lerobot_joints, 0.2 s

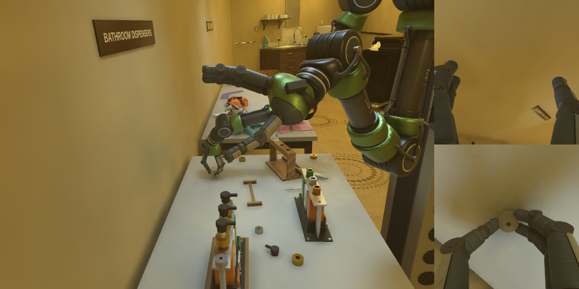R joints 1 21 55 -23 -41 -144, 640 -255 32, 0 0 -100, -91 41 0, 19, tips 0 -18 145, 12 18 146, -12 18 147. L joints 35 2 142 -10 -87 -46, 512 495 521, 96 28 -8, -25 64 -73, 126, tips 0 75 145, 12 -74 147, -12 -74 147. Torso joints 788. Base. Camera 467 962 653, 11 -92 -37, -99 -9 -7
{"right_j1.pos": 0.6, "right_j2.pos": 20.9, "right_j3.pos": 55.5, "right_j4.pos": -23.0, "right_j5.pos": -40.9, "right_j6.pos": -144.0, "right_grip.pos": 15, "right_thumb_x.pos": 0.0, "right_thumb_y.pos": -17.6, "right_thumb_z.pos": 144.8, "right_index_x.pos": 11.5, "right_index_y.pos": 18.3, "right_index_z.pos": 146.3, "right_middle_x.pos": -11.5, "right_middle_y.pos": 18.3, "right_middle_z.pos": 146.6, "left_j1.pos": 35.4, "left_j2.pos": 2.5, "left_j3.pos": 141.6, "left_j4.pos": -10.5, "left_j5.pos": -86.6, "left_j6.pos": -46.4, "left_grip.pos": 100, "left_thumb_x.pos": 0.0, "left_thumb_y.pos": 75.2, "left_thumb_z.pos": 145.4, "left_index_x.pos": 11.5, "left_index_y.pos": -74.1, "left_index_z.pos": 146.5, "left_middle_x.pos": -11.5, "left_middle_y.pos": -74.1, "left_middle_z.pos": 146.5, "t1.pos": 787.9, "forward.pos": 0.0, "left.pos": 0.0, "turn_left.pos": 0.0}

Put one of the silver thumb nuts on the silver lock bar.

{"right_j1.pos": 0.5, "right_j2.pos": 16.4, "right_j3.pos": 72.0, "right_j4.pos": -17.2, "right_j5.pos": -51.4, "right_j6.pos": -152.8, "right_grip.pos": 3, "right_thumb_x.pos": 0.0, "right_thumb_y.pos": -6.6, "right_thumb_z.pos": 140.8, "right_index_x.pos": 11.5, "right_index_y.pos": 10.2, "right_index_z.pos": 143.4, "right_middle_x.pos": -11.5, "right_middle_y.pos": 8.3, "right_middle_z.pos": 143.6, "left_j1.pos": 35.4, "left_j2.pos": 2.5, "left_j3.pos": 141.6, "left_j4.pos": -10.5, "left_j5.pos": -86.7, "left_j6.pos": -46.4, "left_grip.pos": 100, "left_thumb_x.pos": 0.0, "left_thumb_y.pos": 75.2, "left_thumb_z.pos": 145.4, "left_index_x.pos": 11.5, "left_index_y.pos": -74.1, "left_index_z.pos": 146.5, "left_middle_x.pos": -11.5, "left_middle_y.pos": -74.1, "left_middle_z.pos": 146.5, "t1.pos": 788.0, "forward.pos": 0.1, "left.pos": 0.1, "turn_left.pos": 0.0}
